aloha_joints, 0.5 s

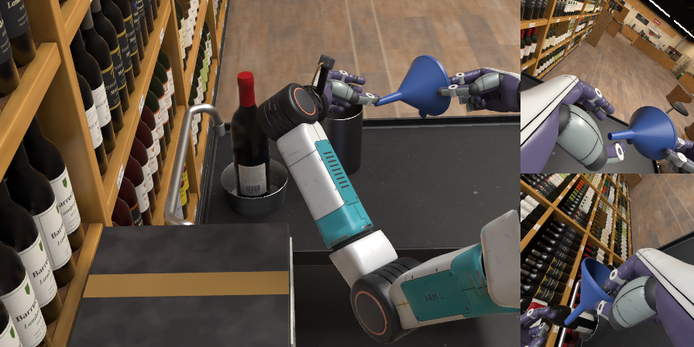R joints 66 15 -75 82 -139 23 -58, 606 204 201, -2 99 -16, 96 -3 -28, 0, tips 15 40 122, 24 55 121, 6 54 123, -8 29 64, -17 31 56. L joints 28 22 29 94 62 -83 37, 579 350 220, 32 -88 -36, -92 -38 9, 40, tips 15 -20 122, 24 -75 123, 6 -75 123, -9 -31 78, -19 -32 71. Torso joints 519. Camera -493 470 876, 79 5 -61, 3 -100 -5
[0.494, 0.377, 0.509, 1.649, 1.081, -1.448, 0.644, 0.43, 0.015, -0.020, 0.122, 0.024, -0.075, 0.123, 0.006, -0.075, 0.123, -0.009, -0.031, 0.078, -0.019, -0.032, 0.071, 1.146, 0.257, -1.313, 1.429, -2.426, 0.400, -1.012, 0.00, 0.015, 0.040, 0.122, 0.024, 0.055, 0.121, 0.006, 0.054, 0.123, -0.008, 0.029, 0.064, -0.017, 0.031, 0.056, 0.519]

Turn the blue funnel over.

[0.535, 0.445, 0.432, 1.611, 1.149, -1.465, 0.372, 0.44, 0.015, -0.020, 0.122, 0.024, -0.075, 0.123, 0.006, -0.075, 0.123, -0.009, -0.031, 0.077, -0.018, -0.032, 0.071, 1.381, 0.272, -1.607, 1.365, -2.229, 0.224, -1.287, 0.00, 0.018, 0.072, 0.104, 0.021, 0.043, 0.116, 0.005, 0.038, 0.114, -0.008, 0.029, 0.063, -0.016, 0.031, 0.057, 0.519]
